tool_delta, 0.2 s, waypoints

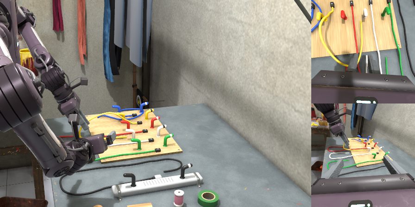R -168 546 1033, 12 24 96, 96 -28 -5, 110. L -240 625 1294, 50 86 7, 12 1 -99, 26. Base. Camera 1466, 1 38 92, 100 -3 0

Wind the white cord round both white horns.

R500500500500500500500 L498520502504499490500 B500500501
